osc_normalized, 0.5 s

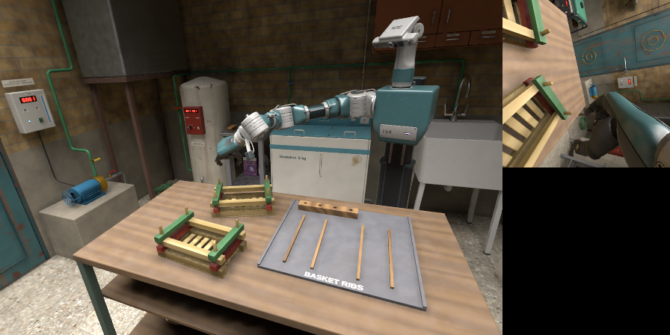R 596 -466 1049, -44 -37 -82, 62 -78 3, 34, tips 15 13 124, 15 81 125, 6 44 74, -10 40 65, -22 39 59. Base. Camera 1298 237 1427, -71 -60 -38, -62 78 -6

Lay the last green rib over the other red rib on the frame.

[-0.356, 0.210, 0.228, 0.000, 0.000, 0.000, 0.29, 0.000, 0.000, 0.000, 0.000, 0.000, 0.000, 0.000, 0.000, 0.000, 0.000, 0.000, 0.000, 0.000, 0.000, 0.000, 0.000, 0.000, 0.000]
